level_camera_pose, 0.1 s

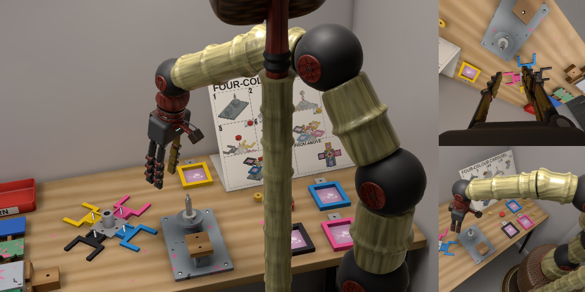R -177 875 1252, -19 97 14, -61 0 -79, 49. Camera 1059, -3 54 84, 100 5 0
R456719563481597514439500421049

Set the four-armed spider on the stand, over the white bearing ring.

R447720564474595519448503415049
